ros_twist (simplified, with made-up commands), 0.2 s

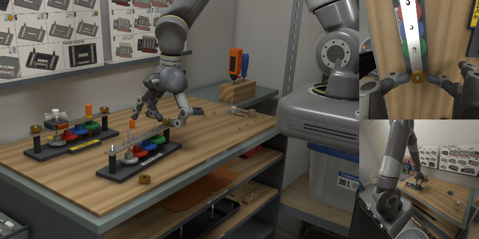R 503 121 971, 5 0 -100, 99 -11 5, 35, tips 0 -32 158, 30 102 173, 0 27 160, -30 103 172. Base. Camera -184 1071 1375, 53 -79 -32, -82 -57 4

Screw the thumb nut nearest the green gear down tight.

twist: {linear: {x: -0.003, y: 0.003, z: 0.000}, angular: {x: 0.00, y: 0.00, z: 0.00}}
gripper: {position: 0.040}
thumb: {thumb_x: 0.000, thumb_y: 0.013, thumb_z: -0.003}
index: {index_x: 0.000, index_y: 0.031, index_z: -0.024}
middle: {middle_x: 0.000, middle_y: -0.005, middle_z: 0.001}
ring: {ring_x: 0.000, ring_y: 0.034, ring_z: -0.027}
cmd_vel: {linear: {x: 0.000, y: 0.000}, angular: {z: 0.00}}
